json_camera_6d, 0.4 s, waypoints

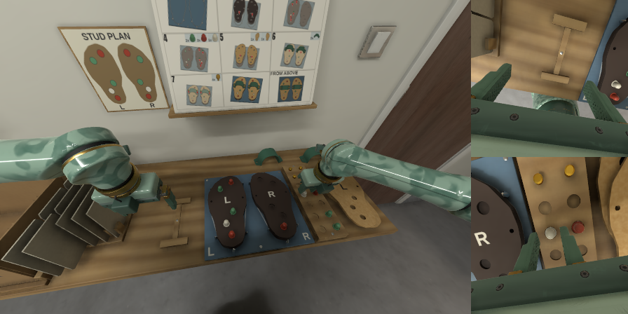R 251 114 554, -4 54 84, 99 -10 11, 32. L -222 130 405, -1 63 77, 99 -11 10, 110. Base. Head 0 43. Camera 508, 0 -74 -68
{"right": {"position": [0.251, 0.114, 0.554], "rotation": [-0.140, -0.836, 0.530, 0.989, -0.097, 0.107], "gripper": 0.032}, "left": {"position": [-0.222, 0.130, 0.405], "rotation": [-0.145, -0.767, 0.625, 0.989, -0.106, 0.101], "gripper": 0.110}, "base": [0.000, 0.000, 0.000], "head": [0.000, 0.743]}

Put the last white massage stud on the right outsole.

{"right": {"position": [0.252, 0.129, 0.566], "rotation": [-0.139, -0.836, 0.530, 0.990, -0.097, 0.107], "gripper": 0.032}, "left": {"position": [-0.222, 0.130, 0.405], "rotation": [-0.145, -0.767, 0.625, 0.989, -0.106, 0.101], "gripper": 0.110}, "base": [0.000, 0.000, 0.000], "head": [-0.002, 0.743]}
